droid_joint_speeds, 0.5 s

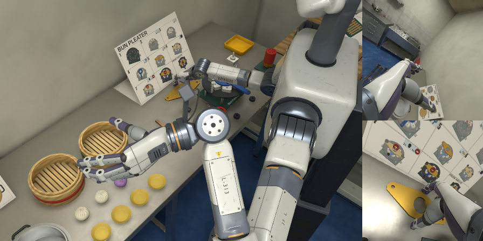R joints 9 21 -1 75 1 -51 33, 556 -413 14, 1 -1 -100, 87 -49 1, 91, tips 15 -6 124, 24 100 125, 7 100 125, -10 40 66, -21 39 60. L joints -2 74 46 140 36 -96 135, 439 474 666, 97 -4 -22, -3 -100 4, 96, tips 15 12 123, 21 -106 124, 4 -106 125, -13 -107 122, -28 -104 102. Torso joints 887. Base. Camera 158 839 1220, 20 -64 -74, -94 -35 4

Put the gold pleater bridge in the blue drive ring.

[0.00, 0.00, 0.00, -0.01, 0.00, 0.00, 0.00, 0.16, 0.000, 0.010, 0.001, 0.000, -0.012, 0.000, -0.002, -0.010, 0.000, 0.000, 0.000, 0.000, 0.000, 0.000, 0.000, 0.00, 0.00, 0.00, 0.00, 0.00, 0.00, 0.00, 0.00, 0.000, 0.000, 0.000, 0.000, 0.000, 0.000, 0.000, 0.000, 0.000, 0.000, 0.000, 0.000, 0.000, 0.000, 0.000, 0.000, 0.000, 0.000, 0.000]
